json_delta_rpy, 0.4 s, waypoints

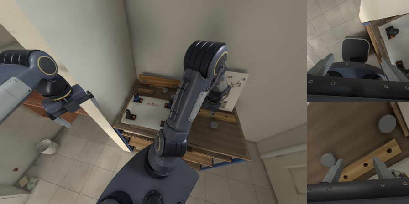R 35 -569 130, 0 0 -100, 100 -1 0, 68. L 377 -15 366, 0 0 -100, 0 -100 0, 110. Base. Head -46 52. Camera 23 -56 726, 42 -44 -79, -73 -69 0

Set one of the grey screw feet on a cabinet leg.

{"right": {"position": {"x": -86.3, "y": -22.0, "z": -5.4}, "rotation": {"roll": -0.1, "pitch": 0.1, "yaw": 40.2}}, "left": {"position": {"x": 0.0, "y": 0.0, "z": -0.1}, "rotation": {"roll": 0.0, "pitch": -0.1, "yaw": 0.0}}, "head": {"pan": 0.1, "tilt": 0.0}}
